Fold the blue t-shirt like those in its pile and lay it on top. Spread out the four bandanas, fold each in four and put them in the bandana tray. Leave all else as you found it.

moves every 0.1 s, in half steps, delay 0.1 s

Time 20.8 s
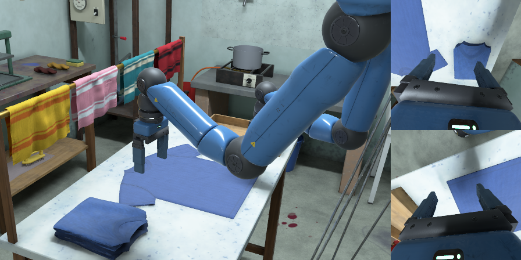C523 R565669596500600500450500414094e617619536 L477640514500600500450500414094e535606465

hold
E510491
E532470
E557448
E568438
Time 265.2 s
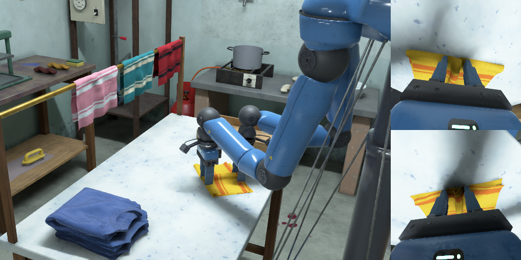C523 R547689590491600498528500404040e630647598 L519690582503600501471500596039e562644518

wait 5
R499508503500500500494 L499508498500500500495
hold
hold
hold
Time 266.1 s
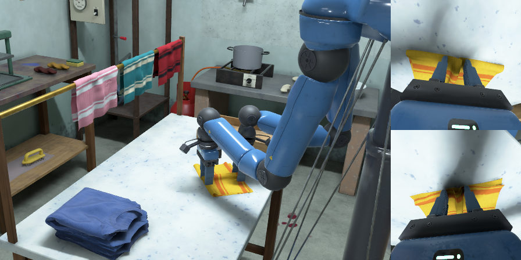C523 R547689590491600497528500404040e630647597 L519690582503600501471500596039e563644517

L500508500
hold
R501508502500500500495 L500508500499500498494
hold
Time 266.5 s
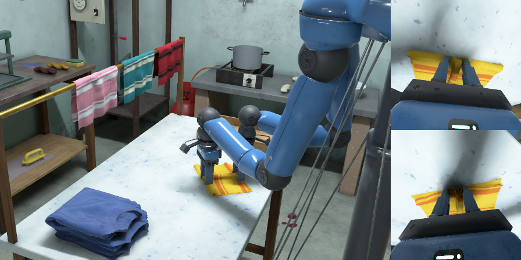C523 R547689590491600497528500404034e630647597 L519690582503600501471500596035e563644517

hold
hold
R501508502502500499495 L500508500500500500495
hold
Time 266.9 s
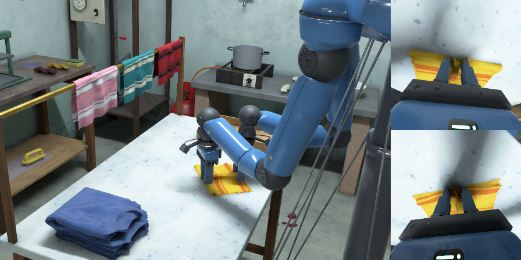C523 R547689590491600497528500404025e630647597 L519690582503600501471500596024e562644518

hold
hold
R501508502500500500494 L499508498499500498495
hold
hold
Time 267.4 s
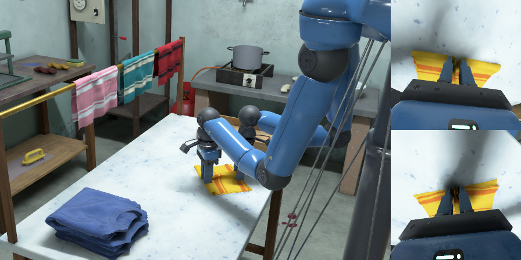C523 R547689590491600498528500404019e630647598 L519690582503600501471500596020e562644518

hold
R501508502500500500495 L500508500500500500494
hold
hold
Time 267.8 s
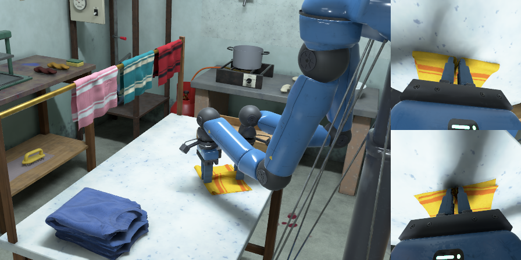C523 R547689590491600497528500404015e630646598 L519690582503600501471500596014e562644517

hold
R499508503502500499495 L500508500499500498495
hold
hold
L499508498500500500500
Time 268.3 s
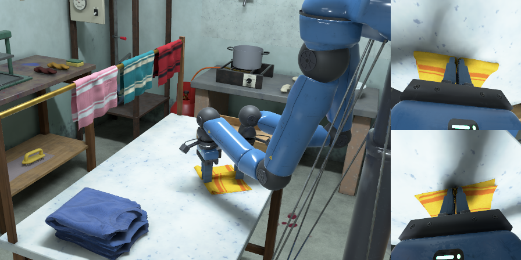C523 R547689590491600498528500404010e630647598 L519690582503600501471500596009e562644518

R501508502500500500497 L499508498500500500497
hold
L500508500500500500504
hold
L499508498499500498495
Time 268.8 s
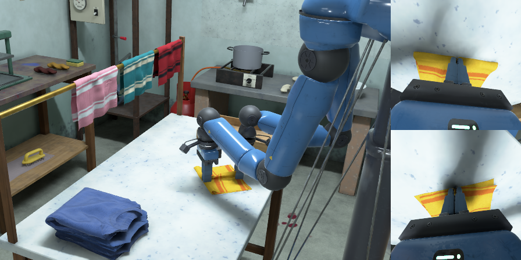C523 R547689590491600498528500404007e630646598 L519690582503600501471500596004e563644517

hold
hold
hold
hold
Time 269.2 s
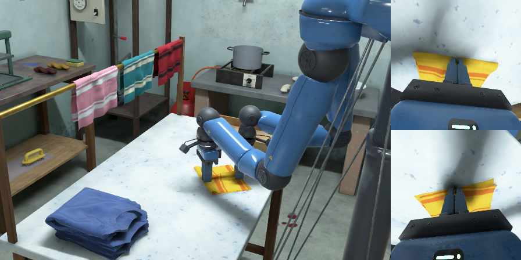C523 R547689590491600498528500404007e630646598 L519690582503600501471500596006e562644517

hold
hold
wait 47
R501502502500500496500 L499502498498500501500
R499494503501500493500 L499494498
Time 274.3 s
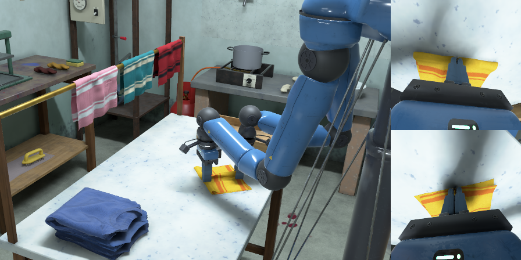C523 R547689590491600498528500404007e630646598 L519689582503600501471500596002e562644517

R498482501501500493500 L499482498499500503500
R497470499504500494500 L497468499500500504500
R497464499 L497462499500500504500
R495460498502500499500 L497458499500500506500
